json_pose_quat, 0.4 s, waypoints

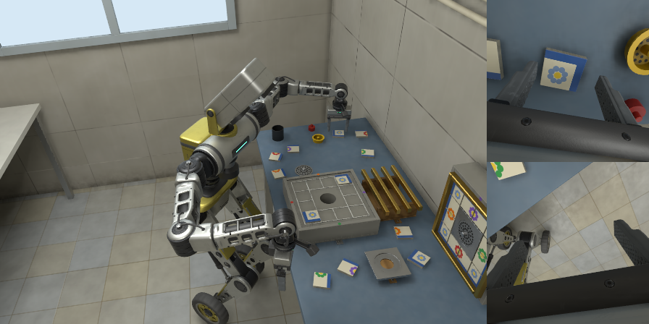R 467 -327 156, 0 0 -100, 33 -94 0, 110. L 258 633 43, 0 -1 -100, -91 -41 1, 74. Base. Camera 828 -993 1161, -46 64 -61, 84 53 -8
{"right": {"position": [0.467, -0.327, 0.156], "rotation": [0.001, -0.986, -0.167, 0.000], "gripper": 0.110}, "left": {"position": [0.258, 0.633, 0.043], "rotation": [0.004, 0.839, -0.544, 0.001], "gripper": 0.074}, "base": [0.000, 0.000, 0.000]}

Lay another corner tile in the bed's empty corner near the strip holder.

{"left": {"position": [0.258, 0.644, 0.034], "rotation": [0.000, 0.837, -0.547, 0.000]}}
